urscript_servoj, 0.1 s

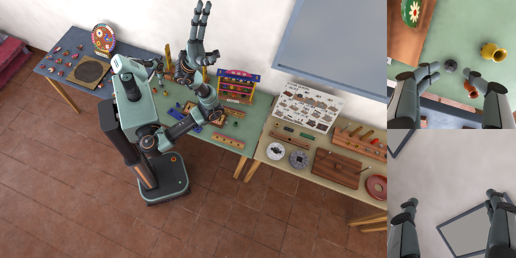R joints 103 -10 102 -35 -41 -76, 319 -257 2088, 22 -30 93, 15 95 28, 126, tips 0 -75 146, 12 74 147, -12 74 147. L joints -21 47 62 60 -52 47, 225 600 817, 0 0 -100, -31 -95 0, 43, tips 0 31 146, 12 -29 146, -12 -29 147. Torso joints 922. Base. Camera 154 -727 2553, 10 43 -90, 96 -29 -3
servoj([1.8017, -0.1724, 1.7756, -0.6132, -0.7097, -1.3276]) # right
rq_move(0) # right
set_thumb([0.000, -0.075, 0.146]) # right
set_index([0.012, 0.074, 0.147]) # right
set_middle([-0.012, 0.074, 0.147]) # right
servoj([-0.3702, 0.8232, 1.0901, 1.0476, -0.9135, 0.8120]) # left
rq_move(168) # left
set_thumb([0.000, 0.031, 0.146]) # left
set_index([0.012, -0.029, 0.146]) # left
set_middle([-0.012, -0.029, 0.147]) # left
set_torso([0.922])
set_base([0.000, 0.000, 0.0000])

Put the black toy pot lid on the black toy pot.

servoj([1.8006, -0.1713, 1.7755, -0.6132, -0.7092, -1.3264]) # right
servoj([-0.3374, 0.7925, 1.0259, 1.0355, -0.8944, 0.7605]) # left
rq_move(169) # left
set_base([0.000, 0.000, 0.0001])
